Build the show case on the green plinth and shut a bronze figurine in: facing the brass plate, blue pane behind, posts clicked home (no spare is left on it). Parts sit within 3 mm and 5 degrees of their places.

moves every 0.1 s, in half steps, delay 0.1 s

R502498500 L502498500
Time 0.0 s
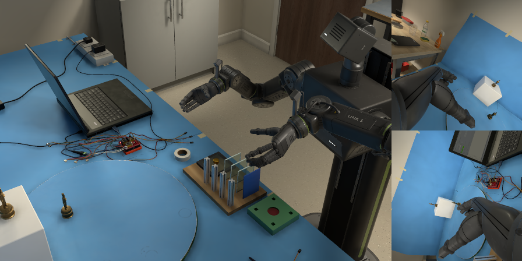C536 R498716593478485403411543513080t513490603i518589604m503590605r489590602l476588586e571761671 L536688496409536522519488597080t513510603i518411604m503411605r489410602l476412586e637668461

R502494500 L502494500
R502482500e500484500 L502482500e500484500
R502464500e500466500 L502464500e500466500
R502446500e498450500 L504446501e500450500
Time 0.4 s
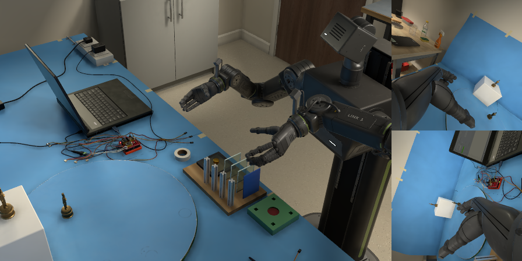C536 R498714593478485403411543513080t513490603i518589604m503590605r489590602l476588586e570760671 L536687496409536522519488597080t513510603i518411604m503411605r489410602l476412586e637668461

R504432501e492440500 L504434499e501442502
R504436501e494440501 L504436499e502442500
R502440500e496442501 L502440500e500444500
R502444500e498446500 L502444500e498446500
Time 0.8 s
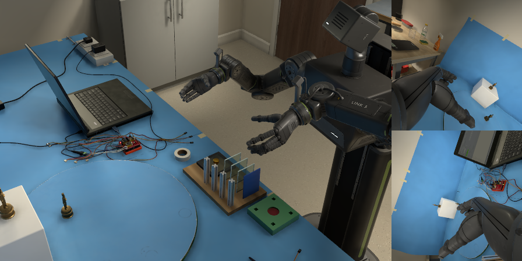C536 R498703593478485403411543513080t513490603i518589604m503590605r489590602l476588586e570749672 L537675496409536522519488597080t513510603i518411604m503411605r489410602l476412586e637657461

R502444500e498446500 L502444500e498446500
R502446500e500446500 L502446500e500446500
R502452499e504450499 L502452500e498448500
R502464499e511458499 L502464500e497456497
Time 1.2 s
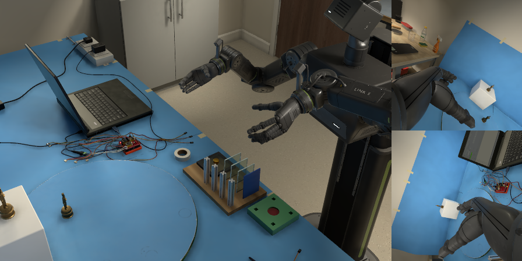C536 R498695593478485403411543513080t513490603i518589604m503590605r489590602l476588586e569742672 L536667496409536522519488597080t513510603i518411604m503411605r489410602l476412586e637650461

hold
hold
hold
hold
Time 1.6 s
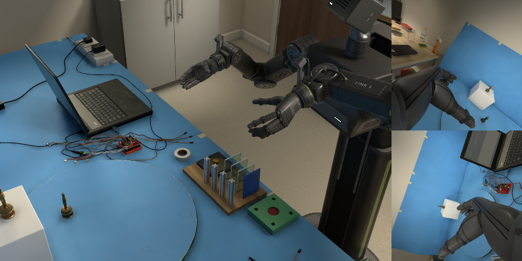C536 R498692592478485403411543513080t513490603i518589604m503590605r489590602l476588586e571737671 L536664496409536522519488597080t513510603i518411604m503411605r489410602l476412586e637644461

B501499501
L504498501 B507494503
B516486506
B526478510
B535471514
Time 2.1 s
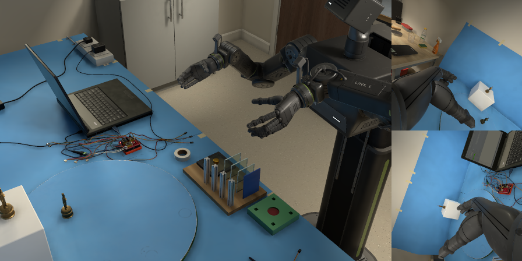C536 R496691592479485403410543513080t513490603i518589604m503590605r489590602l476588586e566737672 L535664495409535521518488598080t513510603i518411604m503411605r489410602l476412586e634644462

B542465516
B546461518
B549459520
B551458520
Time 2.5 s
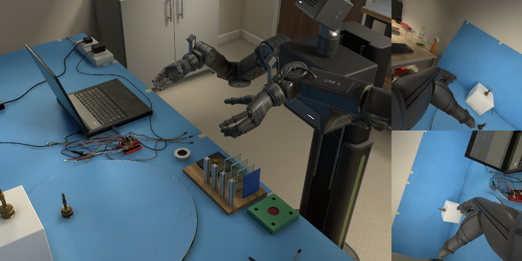C536 R473692590484485402410543509080t513490603i518589604m503590605r489590602l476588586e540737673 L516664496408536517514488598080t513510603i518411604m503411605r489410602l476412586e618644467

R504498501 B550459519
B546462518
B540466516
B533472514
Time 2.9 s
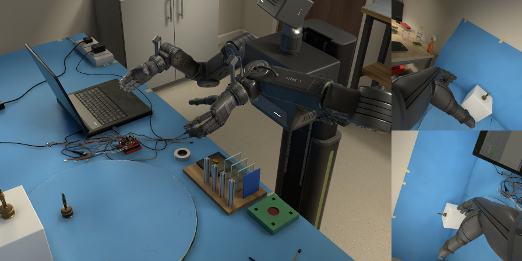C536 R445692587489485402410544503080t513490603i518589604m503590605r489590602l476588586e509737673 L494665495408536512508488599080t513510603i518411604m503411605r489410602l476412586e598644472

B525479510
B516487506
hold
hold
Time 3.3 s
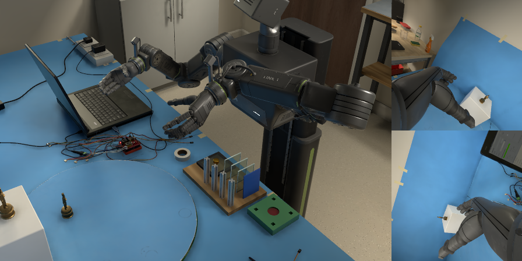C536 R431692585492485401410543500080t513490603i518589604m503590605r489590602l476588586e492737673 L482664494407536509505488599080t513510603i518411604m503411605r489410602l476412586e588645474

hold
hold
hold
hold
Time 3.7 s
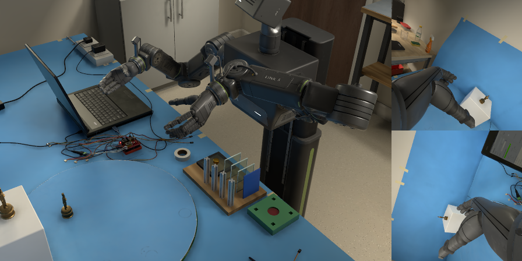C536 R432691584493485401410543500080t513490603i518589604m503590605r489590602l476588586e492737673 L484664494407536509505488599080t513510603i518411604m503411605r489410602l476412586e587644474

hold
hold
hold
hold
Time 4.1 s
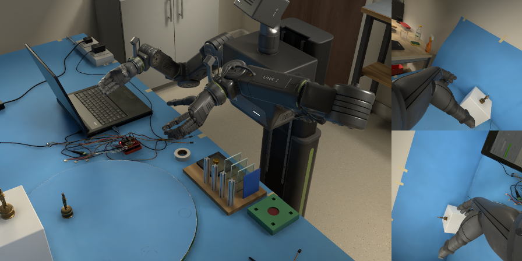C536 R431692584492485401410543500080t513490603i518589604m503590605r489590602l476588586e492737673 L483664494407536509505488599080t513510603i518411604m503411605r489410602l476412586e587644474

hold
hold
Ri499500500m500493500r500498500
Ri497500500m500474495r500479500l501492504
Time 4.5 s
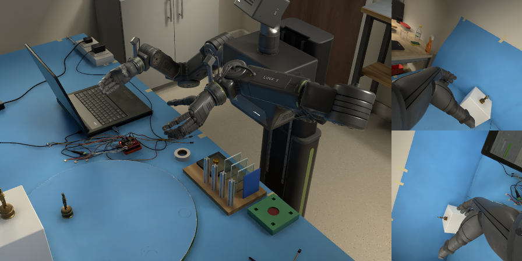C536 R431692584492485401410543500080t513490603i518589604m503590605r489590602l476588586e492737673 L483664494407536509505488599080t513510603i518411604m503411605r489410602l476412586e587644474

Ri496500500m501455478r501453487l503466504
Ri496500500m502456461r502449465l506447486
Rm501473463r502466454l505455465
Rm500491478r501489468l503477463
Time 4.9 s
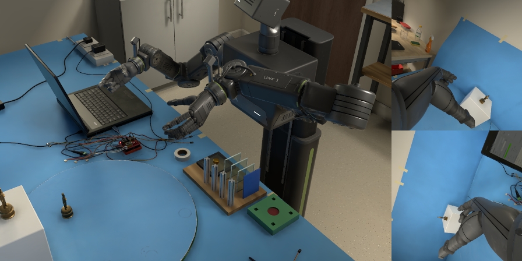C536 R431692584492485401410543500065t513490603i514589604m504546585r490546590l479555590e492737673 L483664494407536509505488599080t513510603i518411604m503411605r489410602l476412586e587644474

Rm501498492r501499485l500497477
Rr500500496l500501491
R498506495504500502500t500503501i500497501l500501496
R483534472516500504500t500508501i500491501r500500499
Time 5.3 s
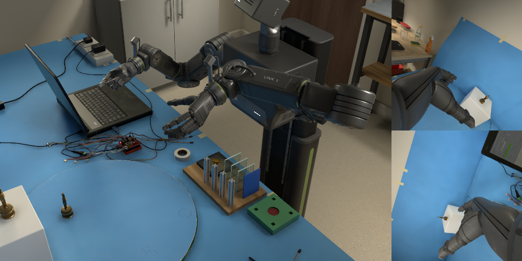C536 R431692584492485401410543500060t513489603i513588604m505537563r492534557l482533552e492737673 L483664494407536509505488599080t513510603i518411604m503411605r489410602l476412586e587644474

R467564448530498506500t500511501i500488501
R455588430540498508500t500512501i500490500
R451596424546498510500t500511500
R452600422547500511500t500504500i500495499
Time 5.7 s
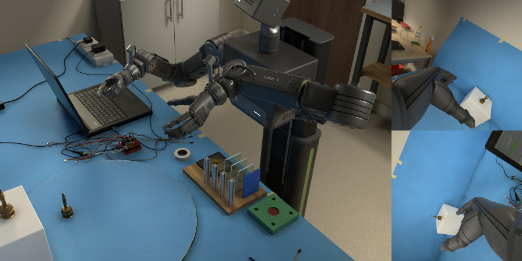C536 R427700577494498400409540505043t513500605i513575606m506536563r492534556l482533551e487735671 L483664494407536509505488599080t513510603i518411604m503411605r489410602l476412586e587644474

R452598422549500511500t500504500i500497500
R452598420547500511500t500501500i500499500
R451600420548500509500t500514499i500488499m500500498r500500498l501500498
R451600418548498509500t500501500i500499500m499500500r500500499l501500500
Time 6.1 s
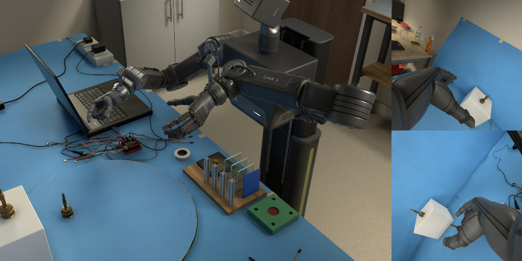C536 R418718564493524403406532514035t513506605i513571606m506536563r492534556l482533550e477735662 L483664494407536509505488599080t513510603i518411604m503411605r489410602l476412586e587644474

R451600418550498510500t500507499i500492499
R451598418549498511500t500496500i500505500m500500501r500500501
R452598416547500511500i500504500
R452598416547500511500e470498388
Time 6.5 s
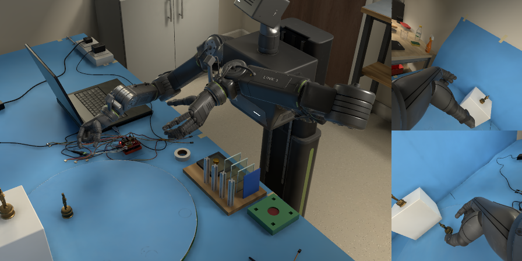C536 R409738549492551414404520521027t513512604i513566605m505536563r492534555l483533550e469737642 L483664494407536509505488599080t513510603i518411604m503411605r489410602l476412586e587644474

R452600416547500511500e474492384
R452600416547500511500t500499500e476486378
R453598418546500510500
R461596430541500510500
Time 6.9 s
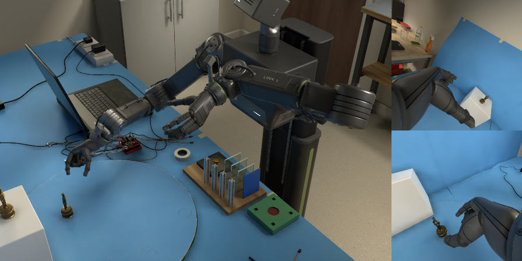C536 R400755535489571431403509524031t513509605i513570605m505536563r492534556l483533550e465735623 L483664494407536509505488599080t513510603i518411604m503411605r489410602l476412586e587644474

R471586445533498509500
R485558468
hold
R499508497504502502500
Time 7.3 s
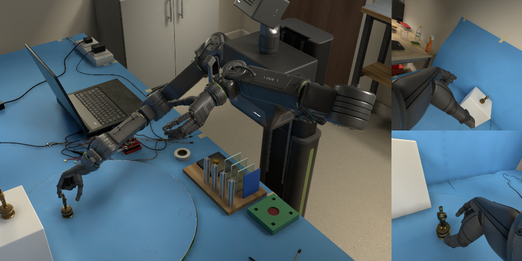C536 R395768527487581443403501524032t513509605i513570605m505536563r492534556l483533550e465734611 L483664494407536509505488599080t513510603i518411604m503411605r489410602l476412586e587644474

hold
hold
R502498501500500500500
hold
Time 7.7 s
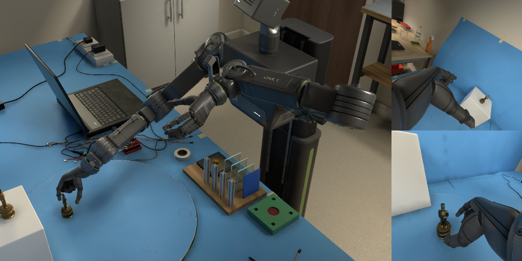C536 R395769527486582445403500525032t513509605i513570605m505536563r492534556l483533550e465733610 L483664494407536509505488599080t513510603i518411604m503411605r489410602l476412586e587644474

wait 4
R501498503
hold
hold
R497508492500498500500
R492516484500496500500
R490524477
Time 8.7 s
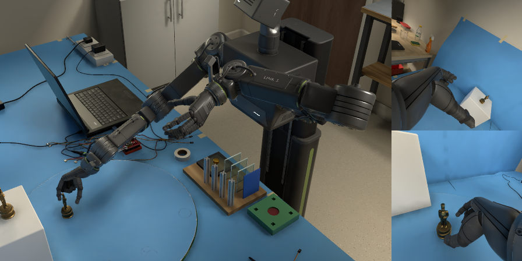C536 R395770527486582444403500525032t513509605i513570605m505536563r492534556l483533550e465733609 L483664494407536509505488599080t513510603i518411604m503411605r489410602l476412586e587644474

R493528475
R494530478
R497528480
R499520487
